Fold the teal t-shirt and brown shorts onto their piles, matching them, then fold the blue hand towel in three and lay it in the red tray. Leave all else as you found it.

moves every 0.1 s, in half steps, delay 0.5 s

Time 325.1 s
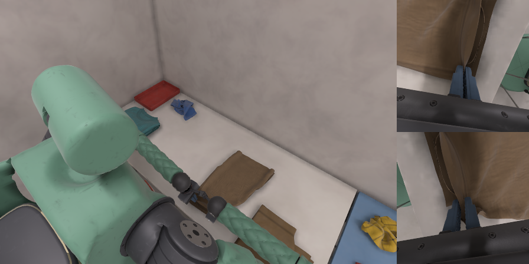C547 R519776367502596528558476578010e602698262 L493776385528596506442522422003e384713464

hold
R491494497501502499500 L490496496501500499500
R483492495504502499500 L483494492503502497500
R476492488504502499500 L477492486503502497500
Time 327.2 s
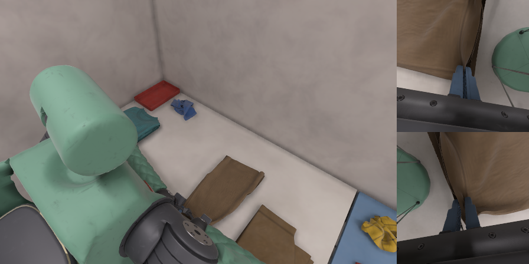C547 R503777351511591539561463570010e593708252 L479777370537591516439537430003e378720457

R488500489508500494500 L491500492508500494500
R486500486508500491500 L490500490510500493500
R486500486508500491500 L490500490508500491500
R488498486510500493500 L490498490508500491500
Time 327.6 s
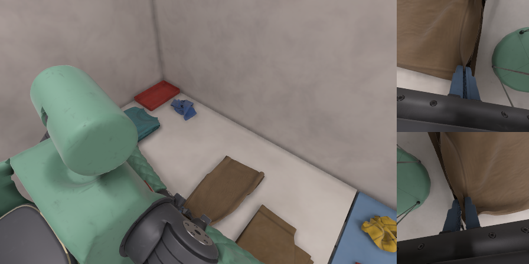C547 R503777351511591539561463570010e593708252 L479777370537591517439538430003e378720457

R491498489508500494500 L493498493508500494500
R493498493504500496500 L494498494507500496500
Le506500503
hold
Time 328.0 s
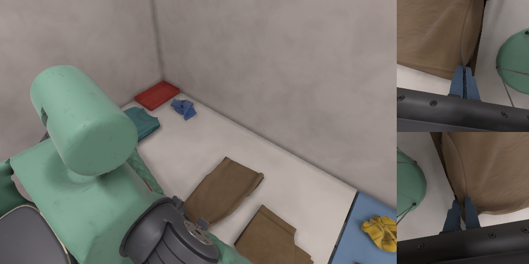C547 R501778349515588544558456568010e590710249 L477777369541588522441544432003e377722455

hold
hold
R499498499501500499510 L499498501500500500510
R500496500 L500496503500500500517
